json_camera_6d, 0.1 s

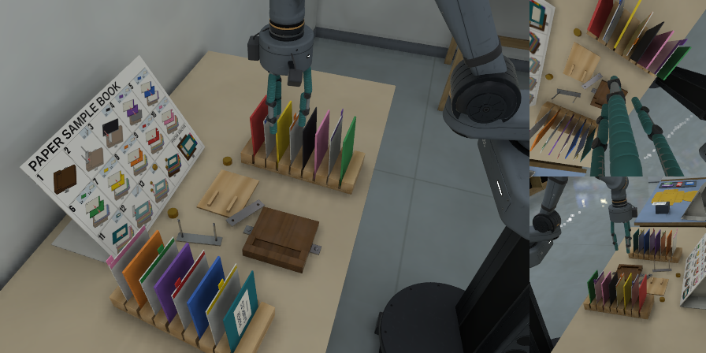R 42 -124 943, 1 69 72, 63 -56 53, 60. Base. Camera 832, 0 -70 -72
{"arm": {"position": [0.042, -0.124, 0.943], "rotation": [-0.776, -0.447, 0.445, 0.630, -0.564, 0.534], "gripper": 0.060}, "base": [0.000, 0.000, 0.000]}

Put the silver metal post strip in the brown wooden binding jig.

{"arm": {"position": [0.002, -0.078, 0.939], "rotation": [-0.662, -0.541, 0.519, 0.749, -0.474, 0.463], "gripper": 0.028}, "base": [0.000, 0.000, 0.000]}
